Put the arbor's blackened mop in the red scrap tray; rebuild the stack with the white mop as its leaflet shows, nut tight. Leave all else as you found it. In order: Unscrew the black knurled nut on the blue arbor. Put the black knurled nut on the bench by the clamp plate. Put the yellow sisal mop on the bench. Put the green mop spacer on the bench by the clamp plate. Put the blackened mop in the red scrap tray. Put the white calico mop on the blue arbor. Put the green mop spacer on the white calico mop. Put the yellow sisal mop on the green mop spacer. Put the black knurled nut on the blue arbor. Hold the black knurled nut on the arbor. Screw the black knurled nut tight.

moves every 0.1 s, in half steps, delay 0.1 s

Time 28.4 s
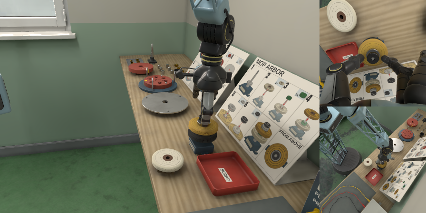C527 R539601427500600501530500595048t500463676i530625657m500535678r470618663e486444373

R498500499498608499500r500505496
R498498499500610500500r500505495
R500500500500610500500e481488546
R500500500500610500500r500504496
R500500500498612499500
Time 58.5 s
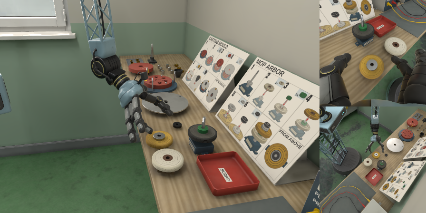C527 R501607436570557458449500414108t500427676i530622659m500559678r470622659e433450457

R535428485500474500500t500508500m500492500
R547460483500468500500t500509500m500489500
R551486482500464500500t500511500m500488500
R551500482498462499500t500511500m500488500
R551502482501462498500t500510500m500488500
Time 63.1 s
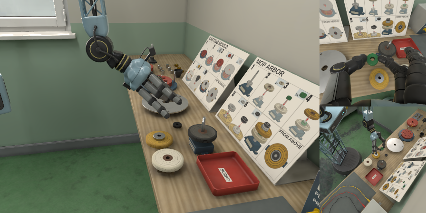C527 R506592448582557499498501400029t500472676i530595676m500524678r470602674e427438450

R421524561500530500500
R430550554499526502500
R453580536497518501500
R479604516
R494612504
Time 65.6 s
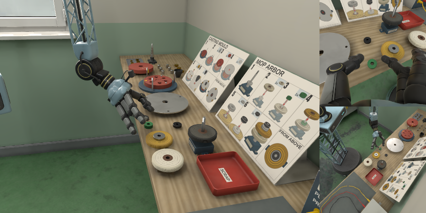C527 R489616461580558482478500403048t500463676i530612667m500535678r470613667e419461469

R534406476503506510500t500492500i500509493m500508500r500505496
R562428458506512519500t500490500m500510500r500505496
R584460443510514527500t500488500m500511500r500505495
R594484440510516531500t500488500m500512500r500505495
R592496439510516531500t500487500m500512500r500504496e572468428
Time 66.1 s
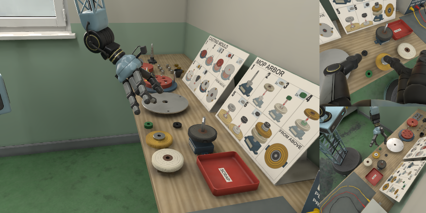C527 R502595451569570479470501405068t500453676i530624657m500545678r470621660e431435445

R586496443511514529500t500487500m500512500e558478438
R575496450510512525500t500487500m500512500e557482442
R564496457510510520500t500487500m500512500
R558496463508508520500t500488500m500512500
R556498463506508519500t500491500e565494432
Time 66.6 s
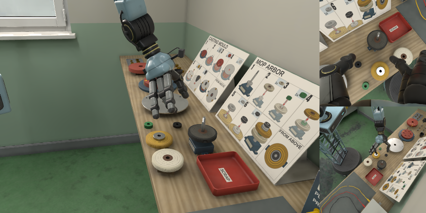C527 R521595438549585478459501409104t500435676i530624657m500563678r470624657e447430429

R556500461506510519500e562500433
R559502459508510520500e565506430
R559504459508510520500e570510423
R549530464507506515500e573526439
R531564477505504510500
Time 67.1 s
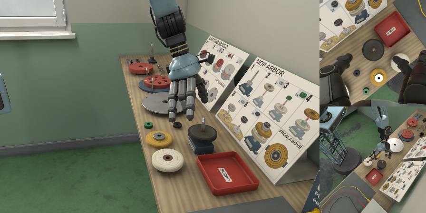C527 R536595428532593479451498413117t500429676i530624657m500569678r470624657e464433412

R514574490502502505500
R504558499
R498530499
R498510499
hold
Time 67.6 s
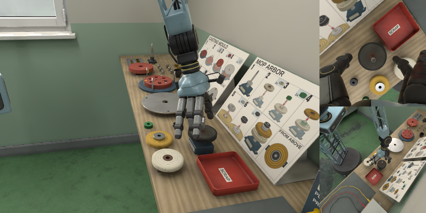C527 R538609426528594481450497414117t500429676i530624657m500569678r470624657e471442415

hold
R499512497t500504500m500498500
R499526497t500502500m500499500
R501534498t500507501i500499501m500492501r500498502
R500528500t500500499i500500499m500499500r500501500
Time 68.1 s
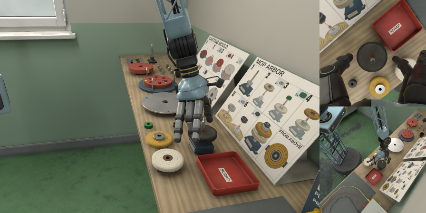C527 R538613426528594481450497414113t500431676i530624657m500567679r470624657e472445417

R500516500t500499500m500499500
Rt500506500i500499501m500490500r500497503
Rt500499500i500503497m500500499r500499500
Rt500503500i500504497m500496500r500501499
Rt500510500i500500499m500488500r500499501
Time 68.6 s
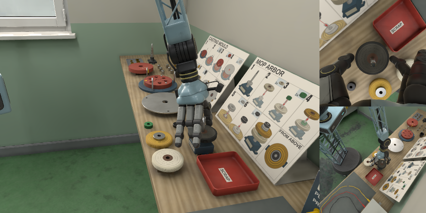C527 R538616426529594481450497414105t500434676i530622660m500562678r470621660e473446418

Rt500502500i500503497m500497500r500504496
Rt500503500m500496500
Rt500502500i500502499m500494499r500503497
Rt500510500i500494505m500482499r500499500
Rt500517500m500472497r500496503
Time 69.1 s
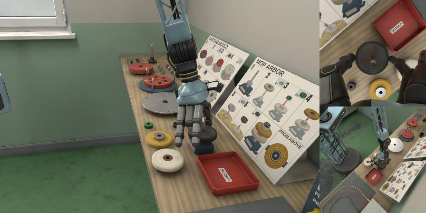C527 R538615426529594481450497414095t500438676i530623658m500556678r470619662e473446418

Rt500517500i500492506m500472497r500494505
R499496502t500520499i500492506m500470496r500495504
R499480502i500492506r500496503
R500458500i500492505m500470496
R500436500i500492505r500497502
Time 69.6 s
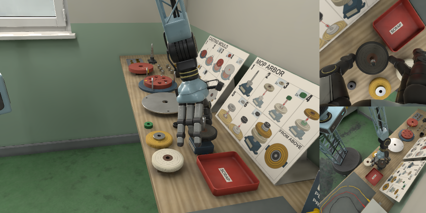C527 R538612426529594481450497414093t500439676i530610668m500555678r470610669e471443416

R500424500i500492505e477448456
R500418500i500492505e474446453
R503420492i500492505r500499500e475448451
R514440460e487460447
R524464426499502502500r500497502e501474443
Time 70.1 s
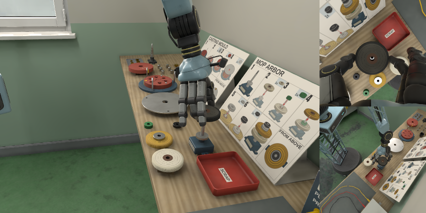C527 R539593423529594481450498413093t500439676i530599675m500555678r470607670e466430404

R533486401i500499500r500494503e513488439
R536498392500502500500e520496439
R537508390500502500500r500497502e525504443
R536518394500502500500i500498501r500496502e528510451
R529550417500502500500e539532480
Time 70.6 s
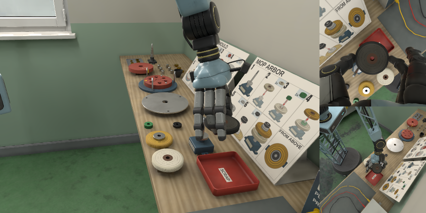C527 R547592400528594480449497414093t500439676i530598675m500555678r470602673e469429392

R520582443500502500500i500497501r500499500e548554513
R509600474m500469496r500499500
R501600492r500498501
R497580501
R499554504r500497501
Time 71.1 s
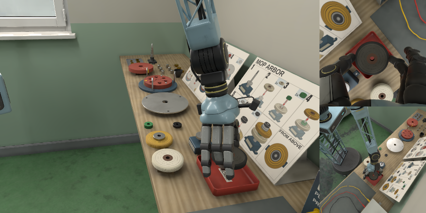C527 R551615389527594480448497415093t500439676i530594676m500555678r470597675e482445397

R499526502
hold
hold
hold
R499514502
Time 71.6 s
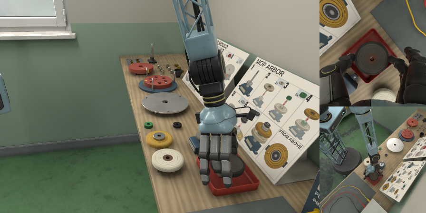C527 R551619389528594480448497415093t500439676i530595676m500555678r470595676e483448400

R499526502
R499536504500498500500
R501532504
R497528501
R499520502
